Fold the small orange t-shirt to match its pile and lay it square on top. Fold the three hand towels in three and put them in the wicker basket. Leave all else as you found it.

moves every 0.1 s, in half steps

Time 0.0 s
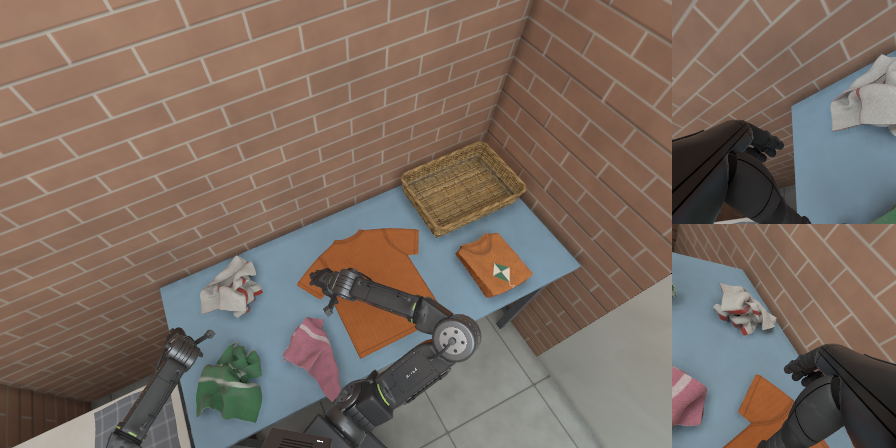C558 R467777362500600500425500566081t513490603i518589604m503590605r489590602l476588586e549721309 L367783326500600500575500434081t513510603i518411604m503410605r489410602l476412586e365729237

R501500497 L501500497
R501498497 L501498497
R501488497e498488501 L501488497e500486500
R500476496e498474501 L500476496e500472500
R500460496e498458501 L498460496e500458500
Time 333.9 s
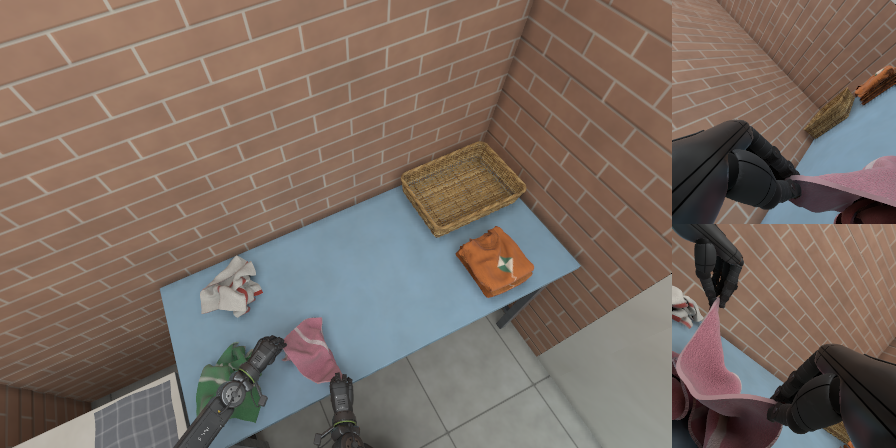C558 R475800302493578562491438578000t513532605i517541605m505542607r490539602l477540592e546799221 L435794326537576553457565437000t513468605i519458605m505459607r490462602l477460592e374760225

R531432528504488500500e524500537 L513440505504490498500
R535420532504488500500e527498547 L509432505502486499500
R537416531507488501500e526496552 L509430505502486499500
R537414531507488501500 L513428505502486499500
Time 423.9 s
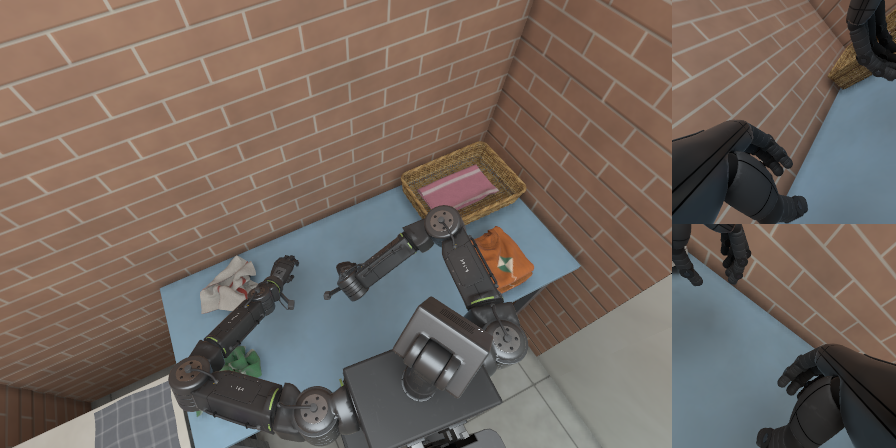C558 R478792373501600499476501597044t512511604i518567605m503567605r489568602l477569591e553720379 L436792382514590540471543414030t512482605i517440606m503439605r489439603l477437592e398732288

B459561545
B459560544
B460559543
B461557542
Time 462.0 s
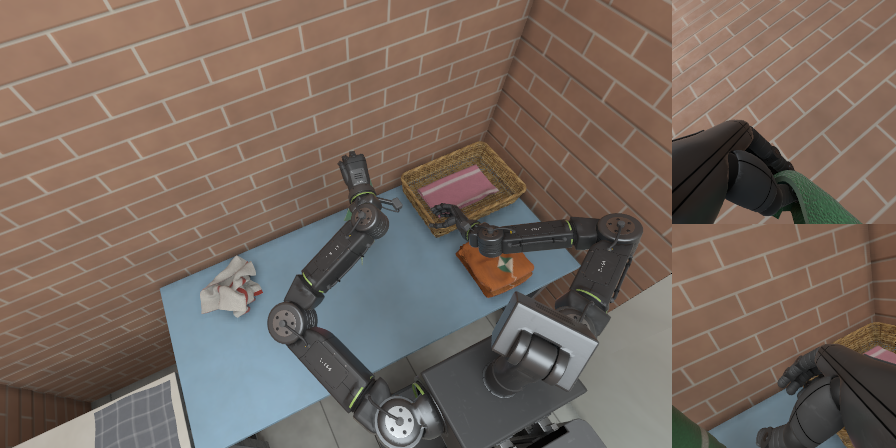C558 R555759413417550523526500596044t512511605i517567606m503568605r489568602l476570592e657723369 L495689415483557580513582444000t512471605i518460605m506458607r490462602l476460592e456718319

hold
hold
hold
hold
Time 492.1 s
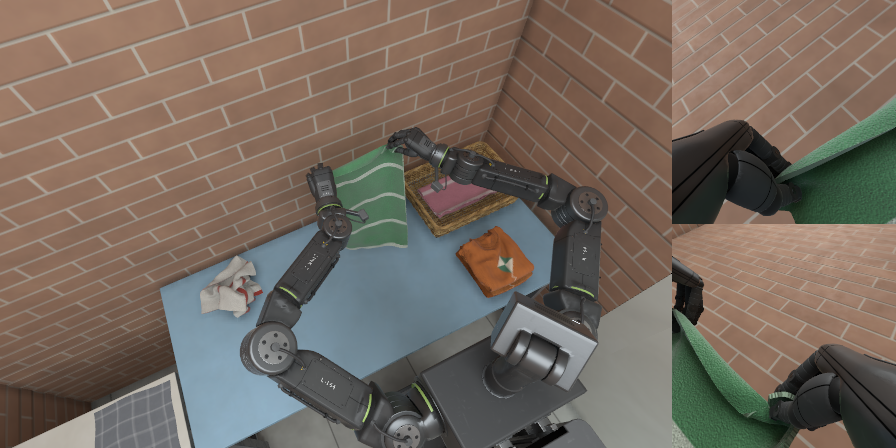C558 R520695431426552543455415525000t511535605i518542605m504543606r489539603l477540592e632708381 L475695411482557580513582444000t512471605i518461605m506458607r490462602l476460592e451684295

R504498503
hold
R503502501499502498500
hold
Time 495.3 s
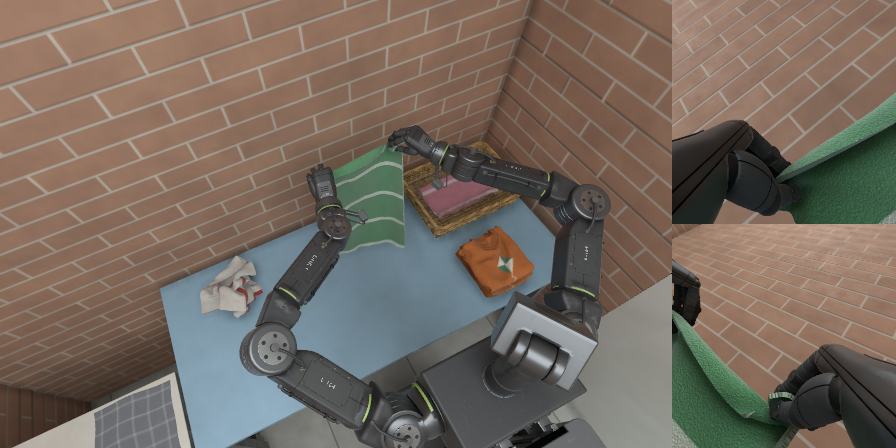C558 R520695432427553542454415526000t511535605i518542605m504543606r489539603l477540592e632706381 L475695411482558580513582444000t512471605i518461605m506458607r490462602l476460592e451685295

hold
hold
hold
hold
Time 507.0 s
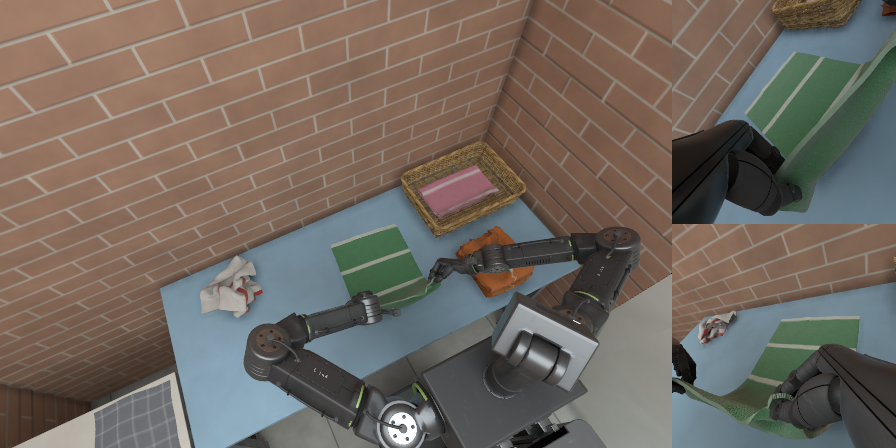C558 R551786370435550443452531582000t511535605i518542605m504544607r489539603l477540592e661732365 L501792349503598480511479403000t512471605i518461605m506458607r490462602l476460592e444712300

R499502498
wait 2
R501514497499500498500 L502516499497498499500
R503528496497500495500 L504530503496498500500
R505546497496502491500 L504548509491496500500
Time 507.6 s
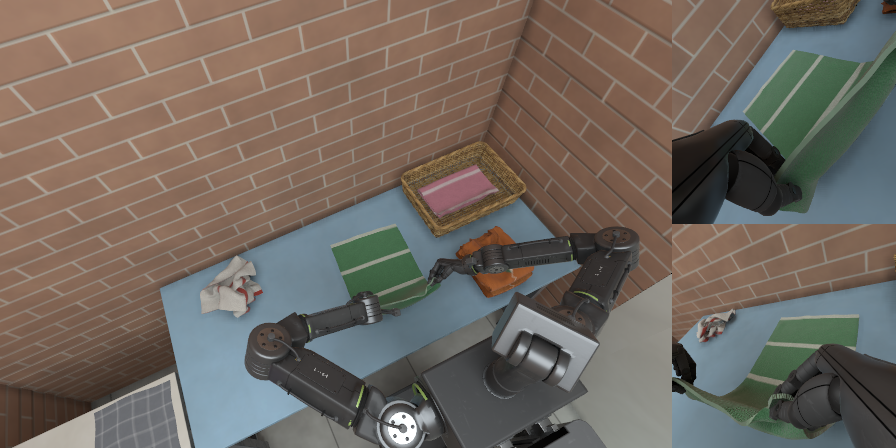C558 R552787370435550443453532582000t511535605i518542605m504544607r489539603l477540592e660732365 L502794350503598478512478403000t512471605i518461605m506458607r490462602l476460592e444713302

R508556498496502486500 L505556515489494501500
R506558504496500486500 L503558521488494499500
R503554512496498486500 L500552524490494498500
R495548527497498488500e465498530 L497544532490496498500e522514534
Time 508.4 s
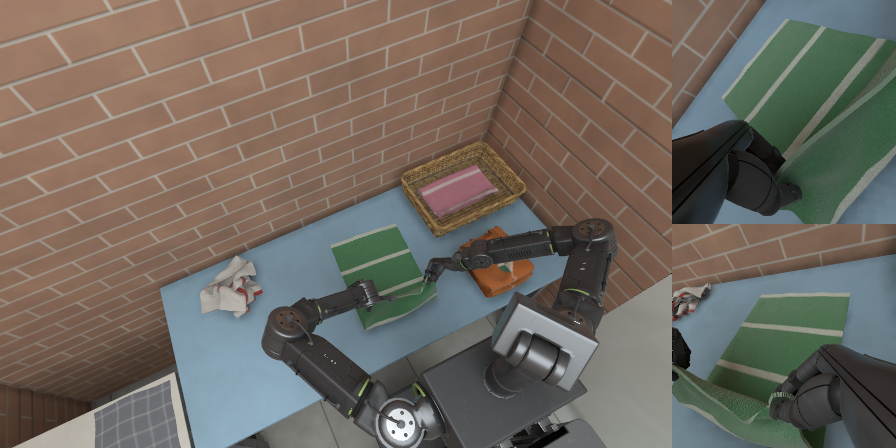C558 R550804380444556439456542579000t511535605i518542605m504544607r489539603l477540592e649734373 L501809361506594466516465408000t512471605i518461605m506458607r490462602l476460592e452720314

R479536563499496487500 L484532550490496498500
R482536559499496487500 L485532547488496499500
R482536555499496489500 L484532545488496499500
R482534551501496488500 L485530543490496498500
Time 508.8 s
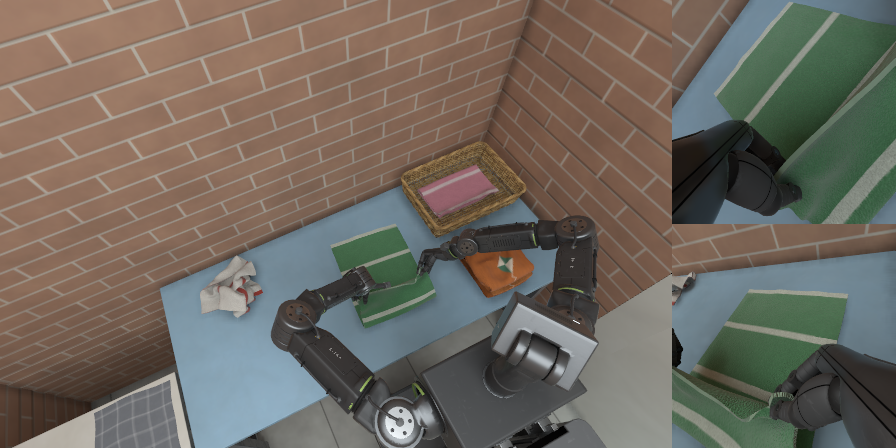C558 R547810390450559437457546577000t511535605i518542605m504544607r489539603l477540592e641737377 L498815369508591459518458411000t512471605i518461605m506458607r490462602l476460592e456724319

R484532545502498490500 L487528539492496497500
R487526537501498493500 L490524531492496497500e523518520
R490520527500498496500 L491518522e519512517
R493512514500500496500 L495510513
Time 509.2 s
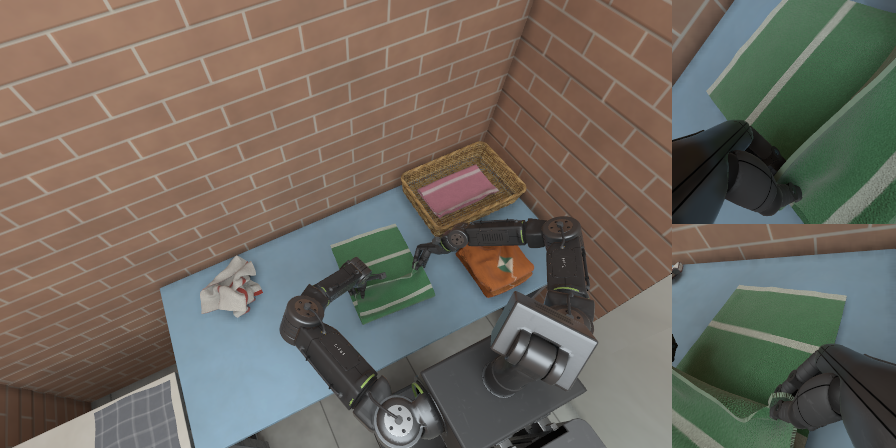C558 R545814398454561436458548577000t511535605i518542606m504544607r489539603l477540592e635741379 L496819375510588454519453414000t512471605i518461605m506458607r490462602l476460592e460728322

R498506505501500497500
R500502500
hold
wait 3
R500502500
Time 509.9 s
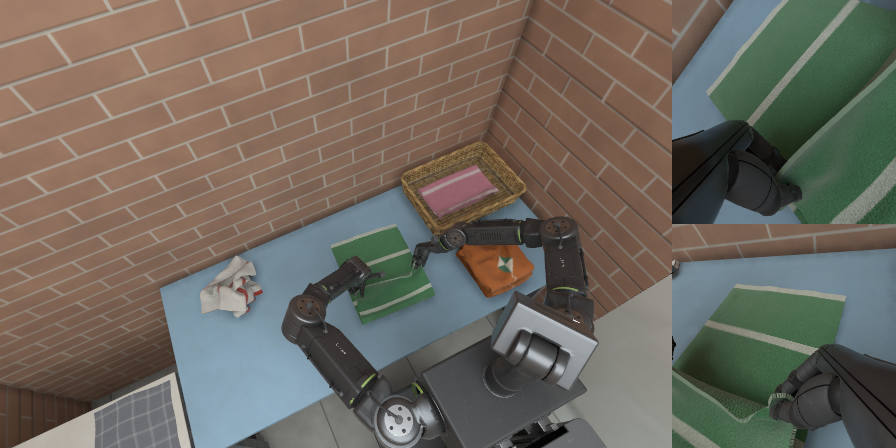C558 R544815398454562436458549577000t511535605i518542606m504544607r489539603l477540592e634741379 L496819376510588454520453414000t512471605i518461605m506458607r490462602l476460592e461728323

L497502499
hold
R499500498
hold
R499500498
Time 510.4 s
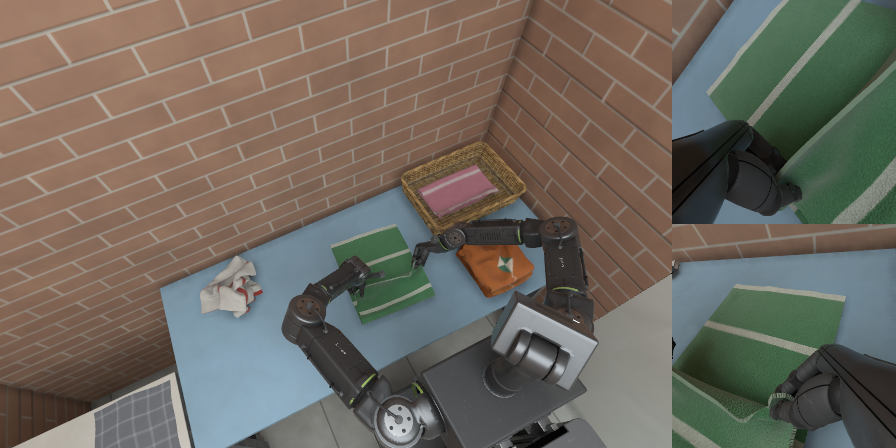C558 R544815399454562436458549577000t511535605i518542606m504544607r489539603l477540592e634741379 L496819376510588454520453414000t512471605i518461605m506458607r490462602l476460592e461728323

hold
R500502500
R497506504501500497500 L495506503497498499500
R497512508500498496500 L492512506495498498500
R494516511499496494500 L488516512493498499500
R495518513499496494500 L486516513492496497500
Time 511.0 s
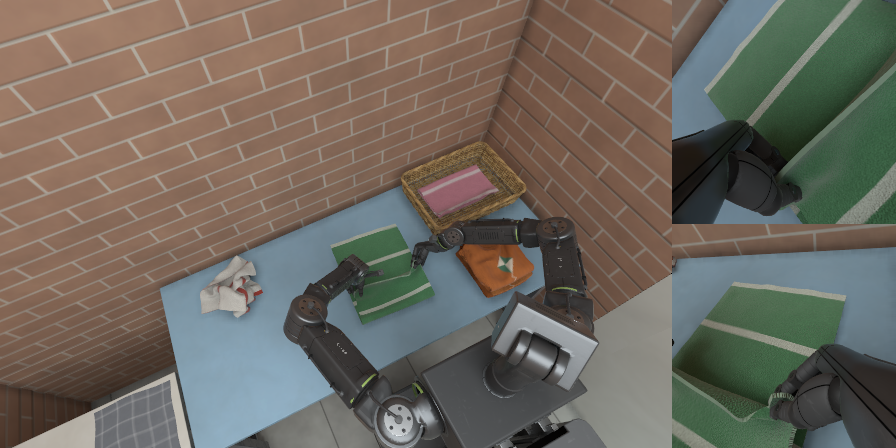C558 R544817400456562435458549576000t511535605i518542606m504544607r489539603l477540592e632742380 L495821377511587452520451415000t512471605i518460605m506458607r490462602l476460592e462730324

R495516513501498493500 L486518513493496499500
R496516511501498493500 L487516510493496499500
R499512507 L492512506
L495506503
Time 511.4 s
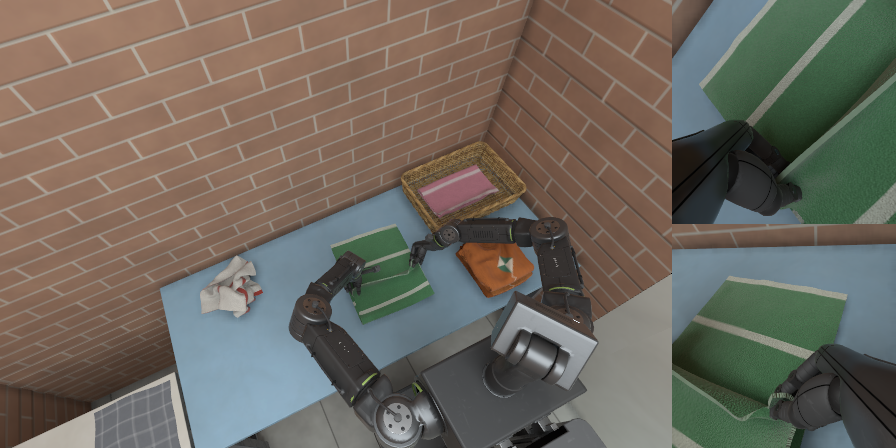C558 R543819402459564435459551576000t511535605i518542606m504544607r489539603l477540592e628744381 L493823380513585449521447418000t512471605i518460605m506458607r490462602l476460592e464733325

hold
L497502499500500500500
R502500499
hold
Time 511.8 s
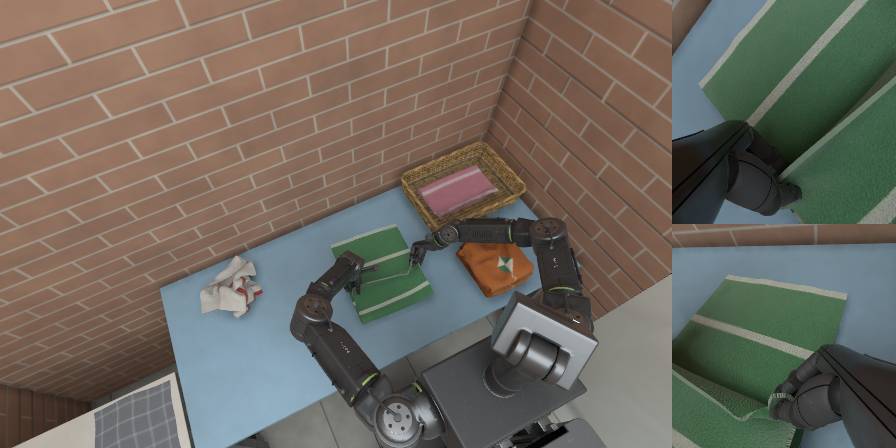C558 R543820402459564435459551576000t511535605i518542606m504544607r489539603l477540592e628744381 L493823380513585448521447418000t512471605i518460605m506458607r490462602l476460592e465734325

L498500496
Rt504525488i498485493m500492495r500501500l499501500 Lt503475489i498511495m498510495r500499500l500499500
R502500499t503510495i499497498m499500497r500507500l498507501 L498498496t502487495i499500499m498501497r499493500l499494500
R502498499t501493499i500510500m499509498r499514500l499514500 Lt501501499i500488501m499489500r499485501l499486500
R501496502499500498500t501487500i499514501m499510499r500515499l500516500 L497496499t500507500i499485501m499486499r499484500l500481500
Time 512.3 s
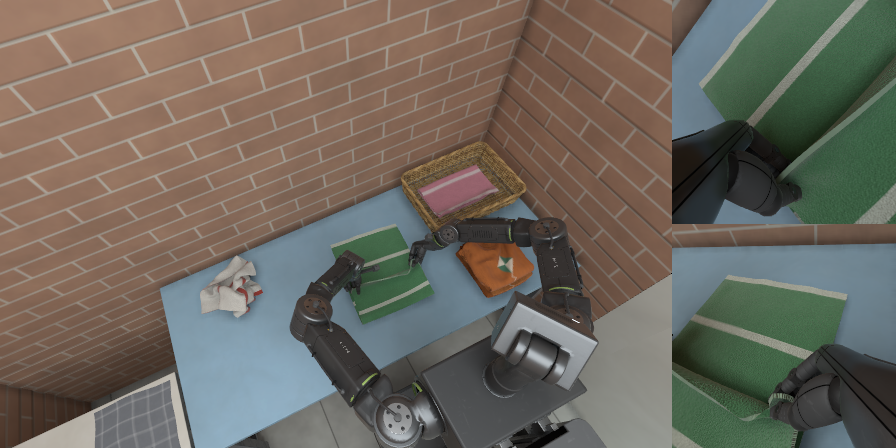C558 R543820403459564435459551576000t511535604i518545606m503548606r489545603l476546593e628744381 L493823380513585448521447418002t513470604i518456606m504455606r489455602l476455592e464734325

Rt502485500i500514499m500510499r501512499l501511499 Lt500509501i499484500m499486499r500489500l501487500
R500496500r502508499l501506499 L499496498i499491500m499492499r501494499
Rt500496500i500502499m500503500r501503500l501503500 L499496498t500503500i500497499m500497499
R500496500l500502500 L499496498i500501500
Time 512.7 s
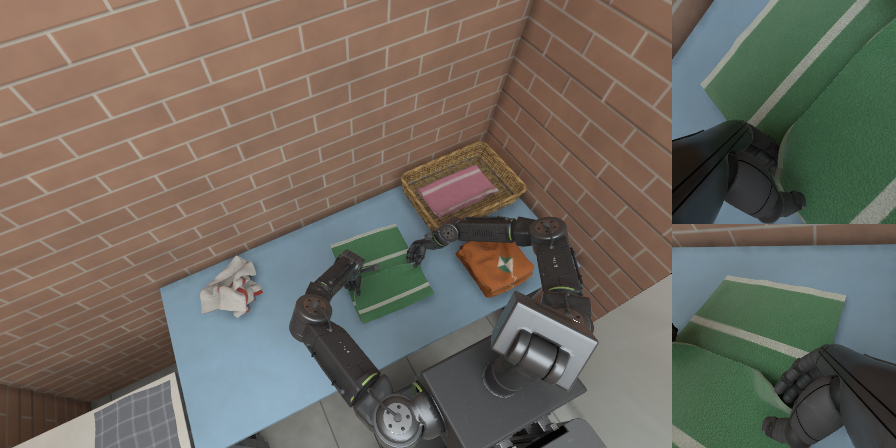C558 R543819403460564434459552575024t513521604i518558605m503557605r490558602l477558592e628743381 L492822380513585448521447418023t513478605i517442606m503442605r489444602l477442592e464733325

Rt500501500m500499500 Lm500501500r500499500
Li500501500
L499500498
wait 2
R496500502504498500500 L498498505504500500500
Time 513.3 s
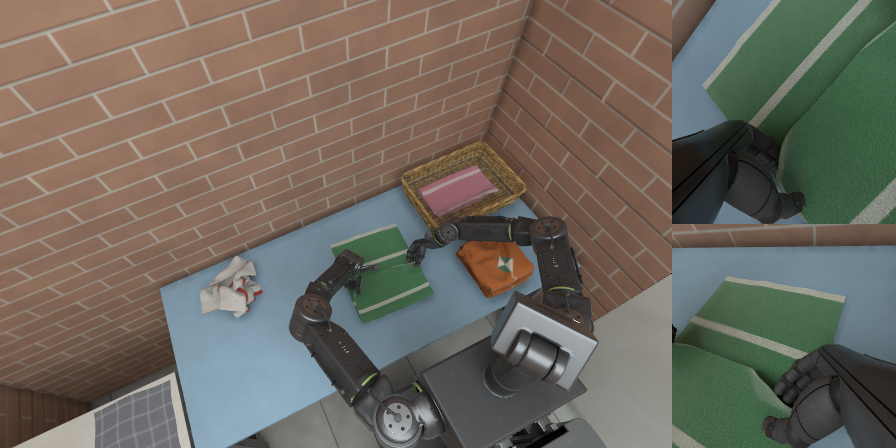C558 R543818403460564434459552575023t513522604i518557605m503557605r490558602l477559592e628743381 L492822380513585448521447418022t513478604i518443605m503443605r489443602l477442592e464733325

R495498509508496498500 L496496515507500501500
R491494518516494497500 L492492526512500503500
R488490526520492495500e477476513 L488490535515500504500
R483486530526490494500e472472515 L486488540518500505500
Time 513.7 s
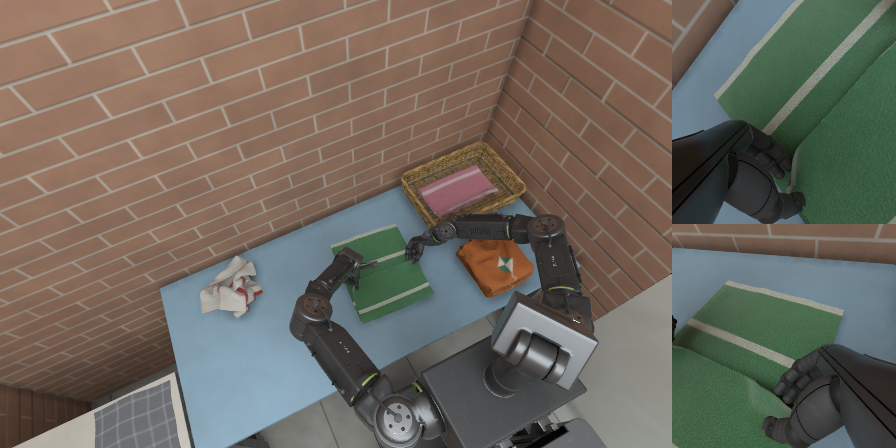C558 R542817407463570439457546578022t513522604i518557605m503557605r490558602l477559592e626742382 L491820386512588454522453415022t513478604i518443605m503443605r489443602l477442592e464733325

R482484533528490494500e475474512 L484486541520500504500
R484484532529492491500e475472512 L484484536518500505500
R485486529525492493500 L485486534517500503500
R490488525522494494500 L488488526515500504500e505488506
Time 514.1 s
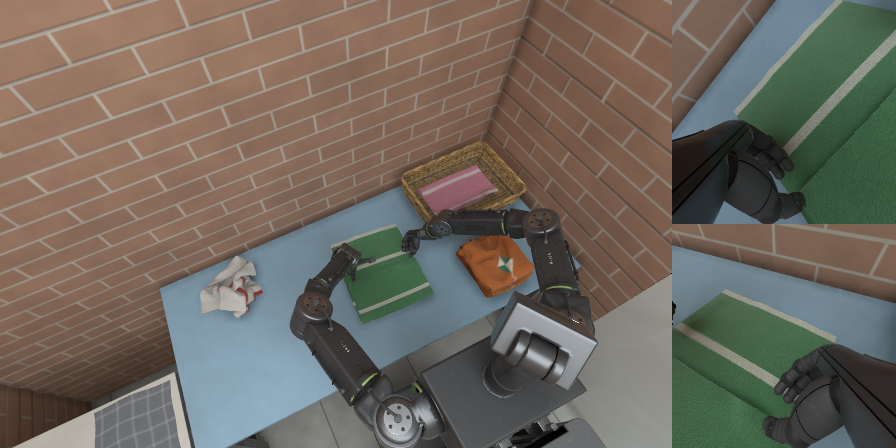C558 R539815413470581449455535582022t513522604i518557605m503557605r490558602l477559592e622737384 L488818393510593463523462410022t513478604i518443605m503443605r489443602l477442592e465732326

R491490519515496495500 L490490520e504492503
R496494511512498497500 Le504492503
R497498504505498497500 L497498504503500501500
hold
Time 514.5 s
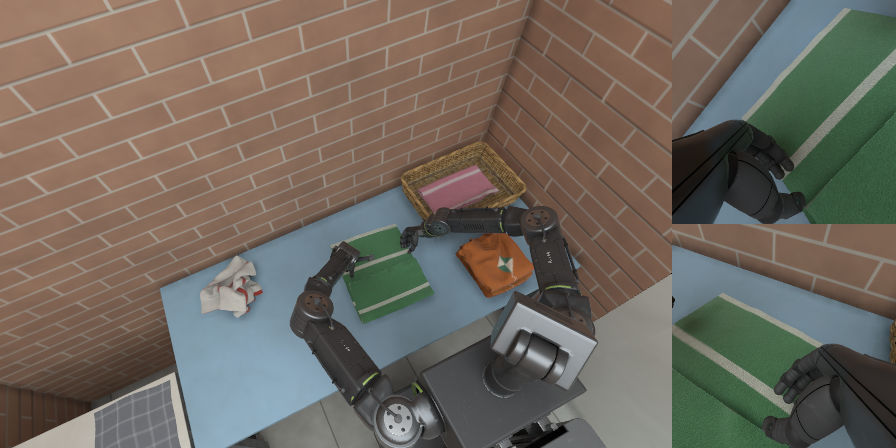C558 R539814416472584453454531583022t513522604i518557605m503557605r490558602l477559592e620735385 L487817395509594467523465409022t513478604i518443605m503443605r489443602l477442592e465731326

hold
R501500497
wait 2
R498500501506500495500t500497500i500504500m500504500r500503500l500504500 L497500504504498500500t500503500i500497500m500497500r500497500l500496500
R496500506513500490500t500491500i500509500m500509500r500509500l500509500 L492498511508498503500t500509500i500491500m500491500r500491500l500491500
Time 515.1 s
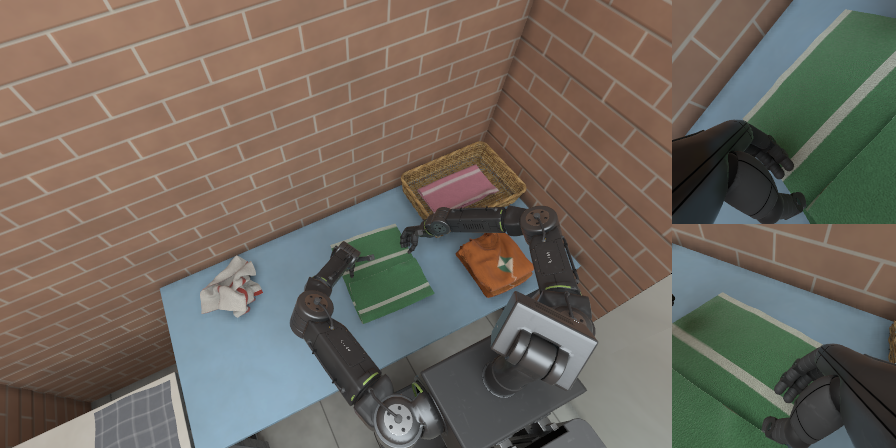C558 R539814416474585455454530584026t513520604i518559605m503558605r490559602l477561592e620735385 L487817396509594468524467409025t513480604i518442605m503442605r489442602l477440592e465731326

R492502517522498481500t500490500i500510500m500510500r500510500l500510500 L484496523512498503500t500510500i500489500m500489500r500489500l500490500
R490502525528498476500 L480494532516498506500t500508500i500492500m500492500r500492500l500492499
R485502534533498471500m500504500 L477494540518498505500
R483502539535498470500 L475496545520496506500
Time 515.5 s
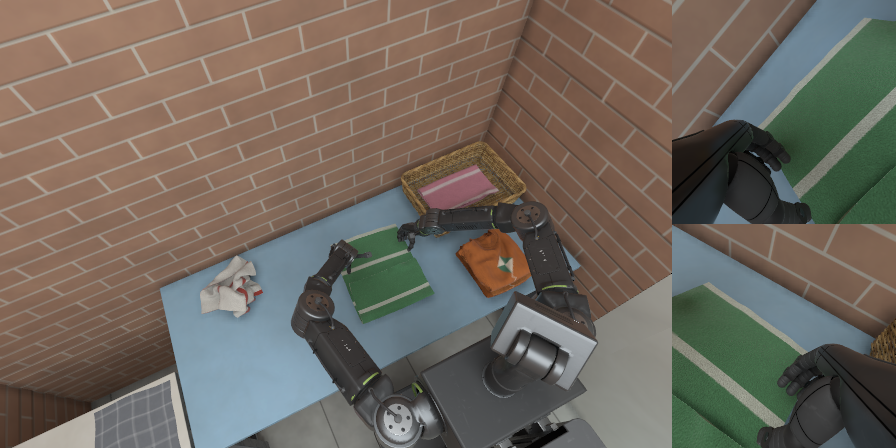C558 R537815421487594469457523587043t513512604i518567605m503567605r490568602l477569592e614731386 L483816402507597476526475407043t513489604i518433605m503433605r489432602l477430591e466731327

R481504544535498470500l500501500 L475498549520496506500
R480506547536496472500 L474500552520496506500
R480512551533498480500 L474506557523498507500
R479518554530498488500 L474514558525498506500
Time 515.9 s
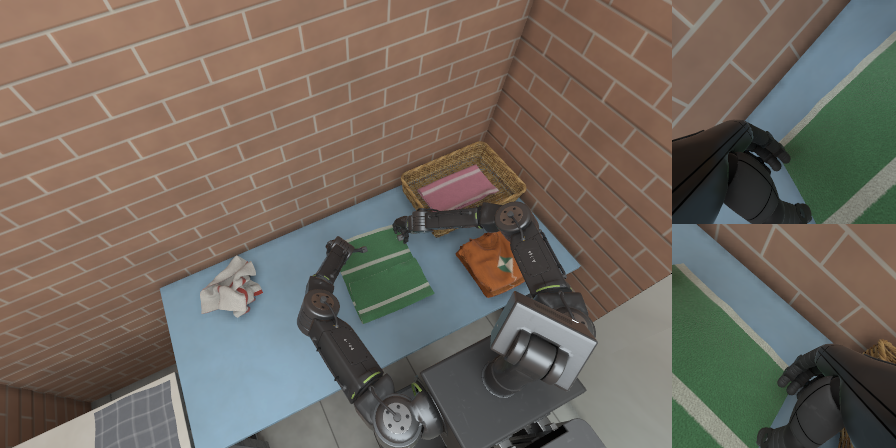C558 R534816431501599487458512590044t513511604i518567605m503568605r490568602l477570592e603730386 L478816412504599488528488405044t513489604i518433605m503432605r489432602l477430591e469734328

R481532558528500498500 L477528559526498508500
R481540558524500504500 L480540556523500507500
R484542550520500506500 L485542549519500507500
R487536537516500506500 L489536538516500506500
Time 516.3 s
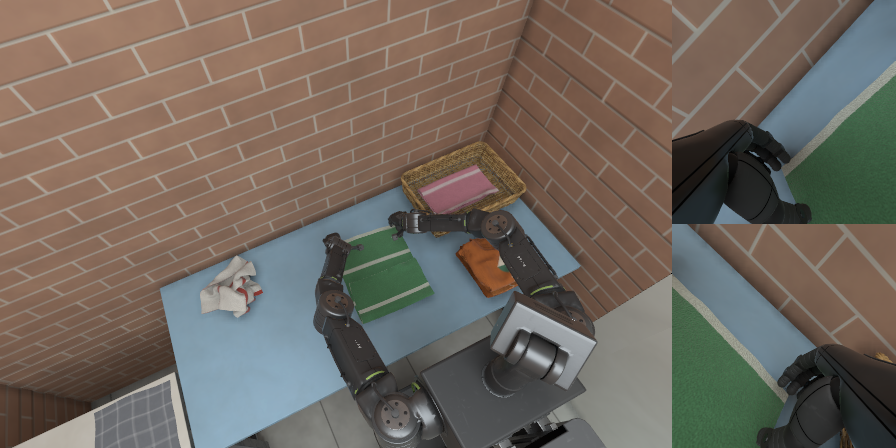C558 R531822441500600500458500591044t513511604i518567605m503568605r490568602l477570592e596737384 L475822422501600500529500404044t513489604i518433605m503432605r489432602l477430591e478744331

R492522521 L492524521
hold
R500504500
hold
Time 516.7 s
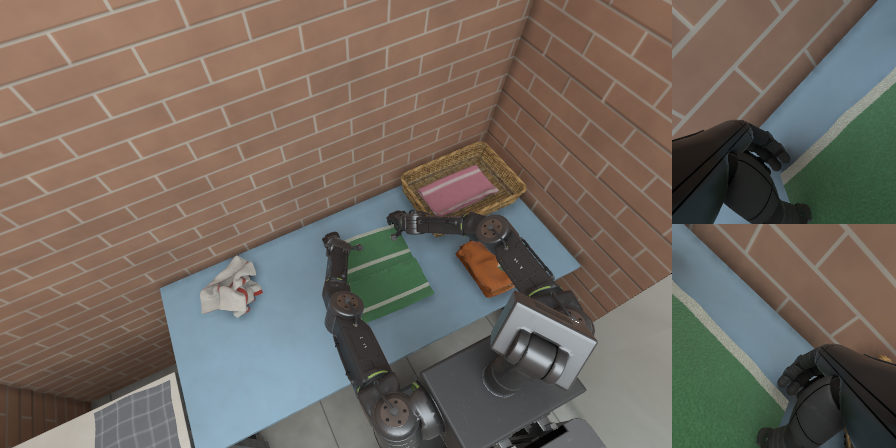C558 R530824443499600503458497591044t513511604i518567605m503568605r490568602l477570592e593741383 L474824424499600503529503404044t513489604i518433605m503432605r489432602l477430591e484749333

hold
hold
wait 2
L503498492
R502500495
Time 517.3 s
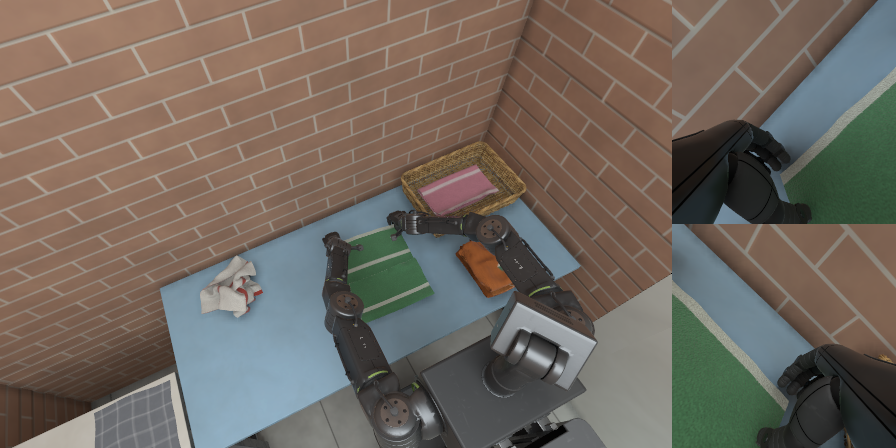C558 R530824443499600503458496591044t513511604i518567605m503568605r490568602l477570592e593741383 L474824424499600504529504404044t513489604i518433605m503432605r489432602l477430591e484749333

hold
hold
L502498495
hold
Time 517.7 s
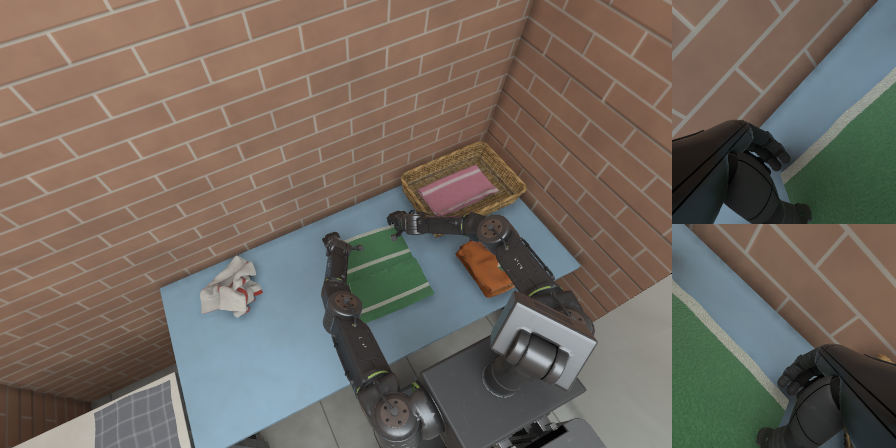C558 R530824443499600503458496591044t513511604i518567605m503568605r490568602l477570592e593741383 L474824424499600504529504404044t513489604i518433605m503432605r489432602l477430591e483748332

hold
R499506498501500502500 L503506496
R499512498 L503512496
R498518496 L504518498501500502500
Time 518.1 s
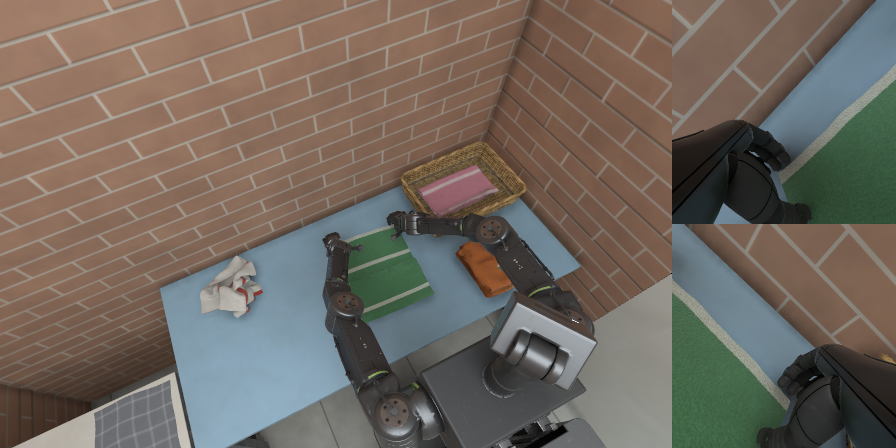C558 R530825443498600504458496591044t513511604i518567605m503568605r490568602l477570592e593742383 L475825424499600503529504404044t513489604i518433605m503432605r489432602l477430591e485749332

R498518496 L501516497
L503512496
R499506498
hold
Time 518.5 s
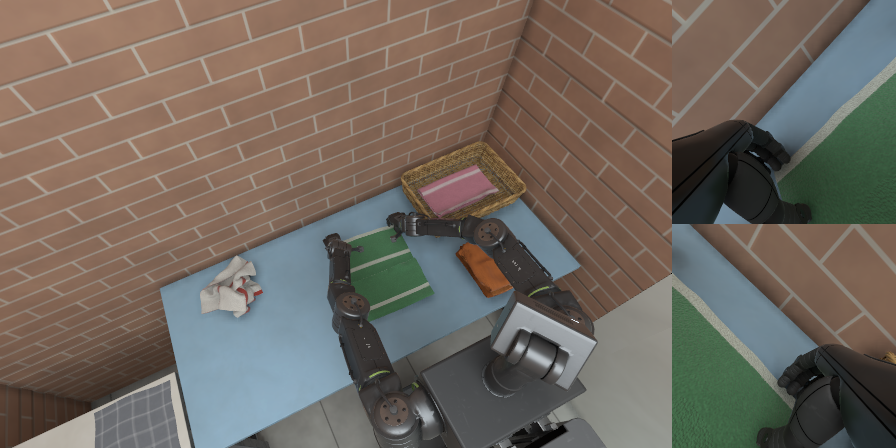C558 R530827443498600504458496591044t513511604i518567605m503568605r490568602l477570592e592744382 L475827424498600504529504404044t513489604i518433605m503432605r489432602l477430591e489752333

hold
hold
R503502496
R503504496 L500504496
R501506497 L500506496
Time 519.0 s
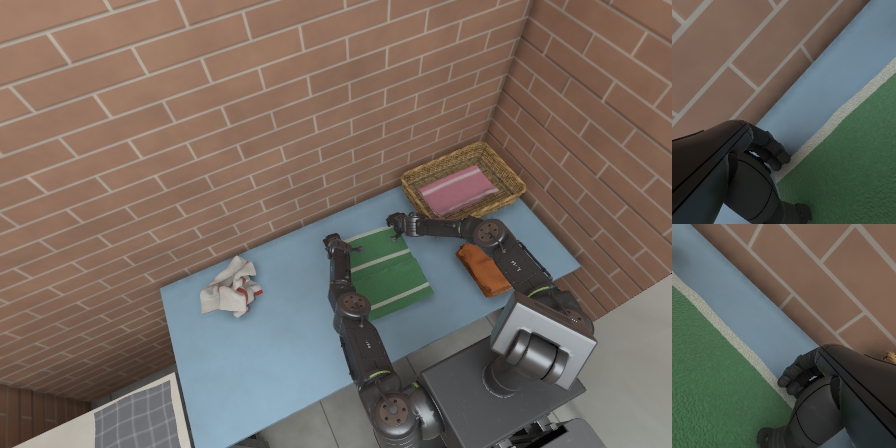C558 R530827443498600504458496591044t513511604i518567605m503568605r490568602l477570592e591744382 L475827425498600504529504404044t513489604i518433605m503432605r489432602l477430591e489752333

R501508497 L502508495
R500508496 L502506495
L502506495
L500506496
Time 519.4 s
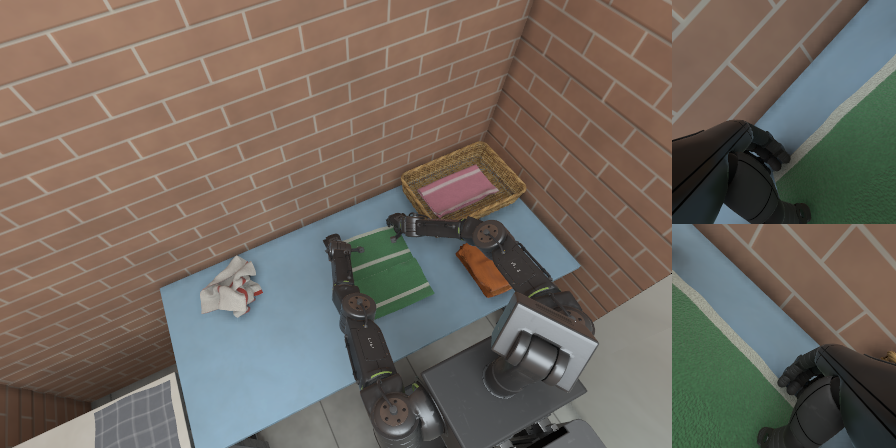C558 R530828443498600504458496591043t512512604i518567605m503568605r490568602l477570592e591745381 L475828424498600504529504404043t512488604i518433605m503432605r489432602l477430591e493754333

Rt500499501 L500506496
L500508496
hold
hold
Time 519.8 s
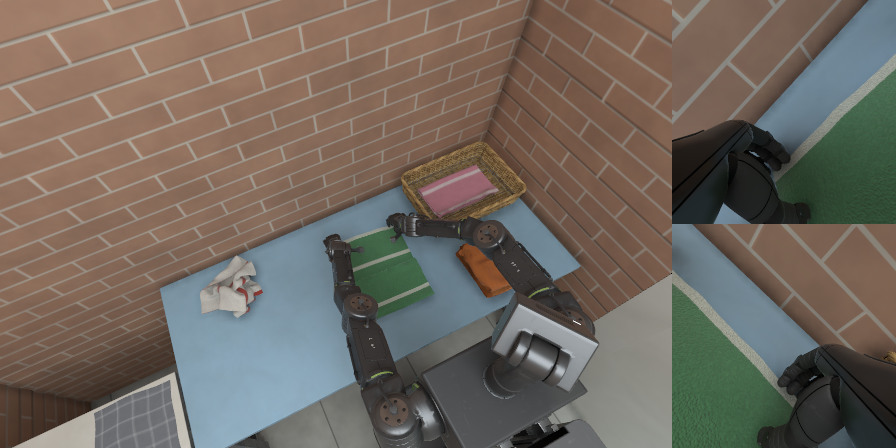C558 R530828443498600503458496591043t512512605i518567605m503568605r490568602l477570592e591745381 L475828424498600504529504404043t512488604i518432605m503432605r489432602l477430591e494754333

Rt501498500 Lt501502500
hold
Rt501497500 Lt501503501
L500506496
R502506499500502500500
R500506500497502499500 L501508493500500500500
hold
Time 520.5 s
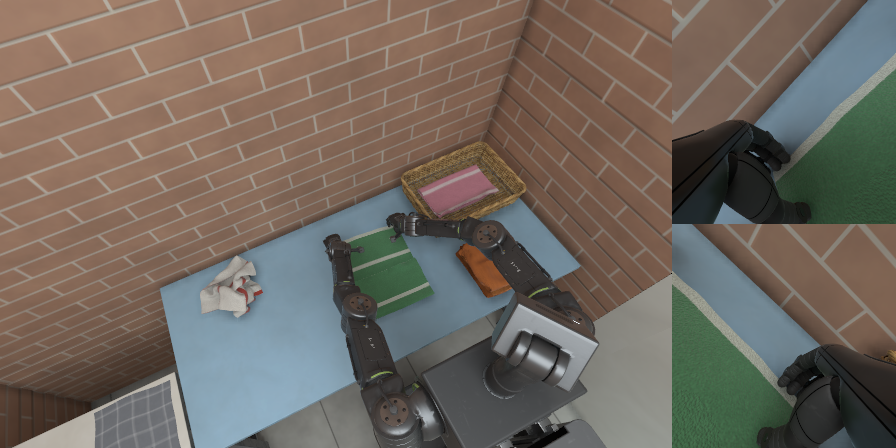C558 R530828443498600502459497591044t512511604i518567605m503568605r490568602l477570592e590745381 L475828424499600503529504404042t513488605i518432605m503432605r489432602l477430591e494754333

Rt501497500 Lt500504500
R501506497
hold
Lt501505500
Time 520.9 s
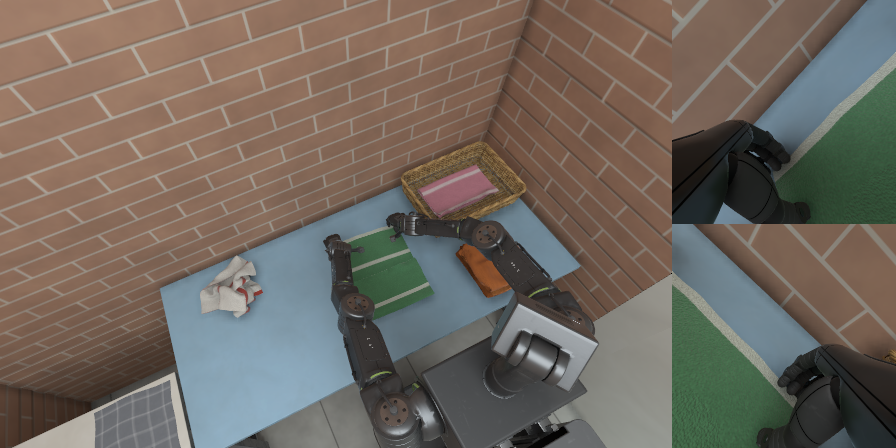C558 R530828443499600502459498591044t512511604i518567605m503568605r490568602l477570592e590745381 L475828424499600503529504404042t512487604i518432605m503432605r489432602l477430591e492754333

Lt501506500
hold
L500506496e523506502
R502506495
R503506492t502497501 L502506495t501505500e493498499 B502500500
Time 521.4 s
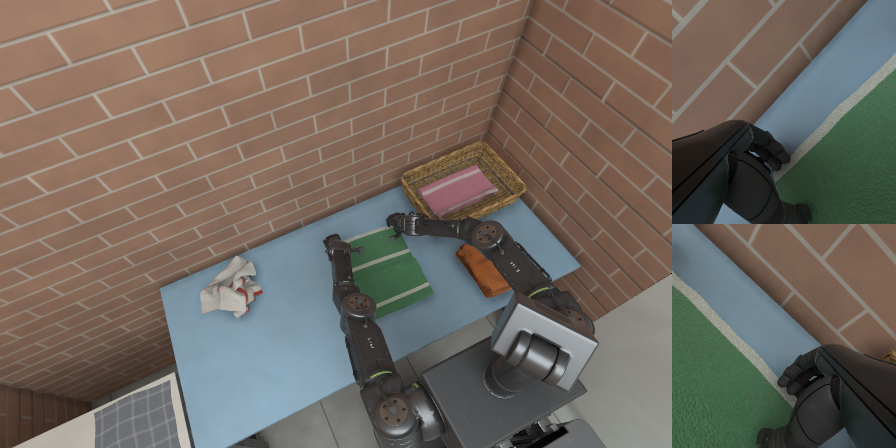C558 R530828443499600502459498591044t512511604i518567605m503568605r490568602l477570592e590745381 L475828424499600503529504404044t513489604i518432605m503432605r489432602l477430591e494754333

R505506491 L505506491e463488495 B503500500
R504506489m500499500 L504508489 B504500500
R504506489 L504506485t501503501 B504500500
R505506487t501498500 L506506484 B505500500
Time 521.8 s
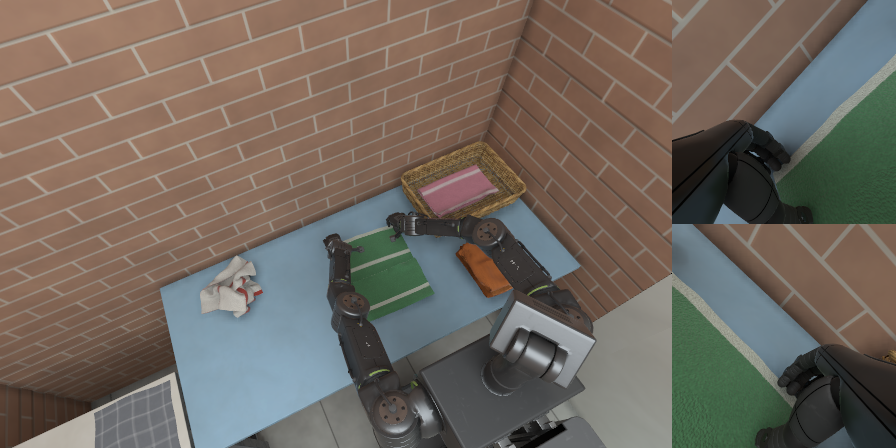C558 R530828443499600502459497591045t513510605i518567605m503567605r490568602l477570592e591744383 L475828425498600503529504404046t513491604i518433605m503432605r489432602l477430591e487752334

R506506484t501499500i500499500r500499500l500498500 L507506481t500502501 B506500500
R508506483t500506499i500497500m500498500r500494500l500494500 L507508481t501502500 B506500500
R508506483t501512499i500494500m500497500 L507508481t500497500i500502500m500501500r500504500l500505500 B507500500
R509506482t501514498i500493499m500496499r500495500l500495500 L506508480t501490499i500506500m500503500r500506500l500506500 B507500500
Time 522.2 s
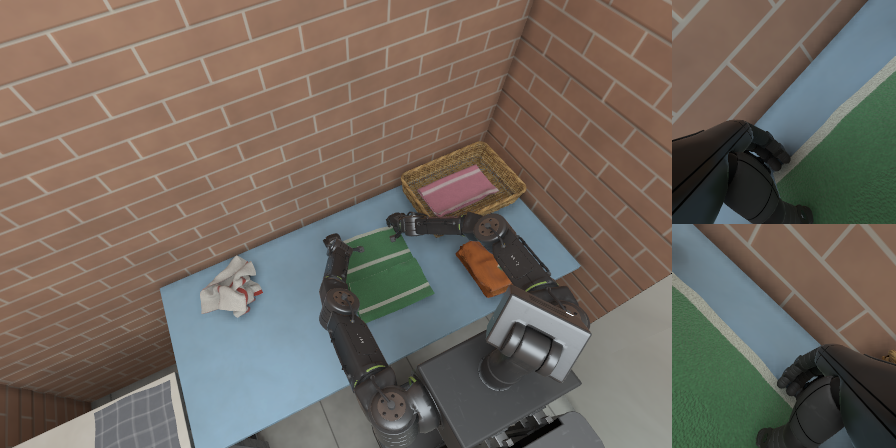C558 R530828443499600502459497591040t512513604i518565605m503566605r490564602l477565592e592743386 L475828425498600503529504404045t513491605i518433605m503433605r489433602l477431591e480748335

R508506483t501509499i500495500m500496500r500496500l500496500 L506508480t501483498i500509499m500504500 B507500500
R508506483i500497500m500496500r500495500l500495500 L507508481t501485498m500504499r500504500l500504500 B507500500
R508504483t500500501r500495500l500495500 L507506481t500490499m500504500r500505500l500505500 B507500500
R508504483m500497500r500495500l500496500 L507506481t500497500i500503500m500504500r500506500l500506500 B507500500
